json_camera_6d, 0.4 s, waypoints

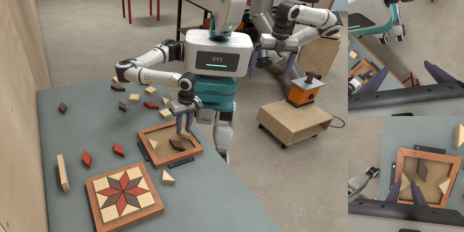R 41 69 1119, -5 79 61, -90 23 -37, 35. L 393 -171 1031, -4 79 62, 99 9 -5, 128. Base. Camera 1657, 4 -79 -62
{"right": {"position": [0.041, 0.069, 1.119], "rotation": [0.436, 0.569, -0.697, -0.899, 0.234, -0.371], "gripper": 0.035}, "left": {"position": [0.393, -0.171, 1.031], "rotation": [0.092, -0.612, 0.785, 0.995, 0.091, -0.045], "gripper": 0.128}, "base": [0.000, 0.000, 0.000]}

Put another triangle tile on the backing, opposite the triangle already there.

{"right": {"position": [0.041, 0.077, 1.125], "rotation": [0.436, 0.569, -0.697, -0.898, 0.235, -0.371], "gripper": 0.025}, "left": {"position": [0.393, -0.171, 1.031], "rotation": [0.092, -0.612, 0.785, 0.995, 0.091, -0.045], "gripper": 0.128}, "base": [0.000, 0.000, 0.000]}
